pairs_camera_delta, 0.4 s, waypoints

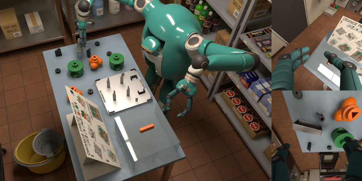R -366 -345 1771, -27 65 71, 38 75 -54, 126, tips 0 -81 142, 12 80 143, -12 79 143. L 171 90 1194, -42 87 24, -82 -48 32, 39, tips 0 29 146, 12 -27 147, -12 -27 147. Base. Camera 1376, 3 -61 -79

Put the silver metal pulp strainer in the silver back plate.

R: position x=-19 y=+1 z=+58 rotation rx=+2.2 ry=+20.4 rz=+5.2 thumb thumb_x=+0 thumb_y=-3 thumb_z=-2 index index_x=+0 index_y=+3 index_z=-2 middle middle_x=+0 middle_y=+3 middle_z=-2 | L: position x=+0 y=+0 z=+0 grip=+1 thumb thumb_x=+0 thumb_y=+0 thumb_z=+0 index index_x=+0 index_y=+0 index_z=+0 middle middle_x=+0 middle_y=+0 middle_z=+0 | base forward=+0 left=+0 turn_left=+0.0
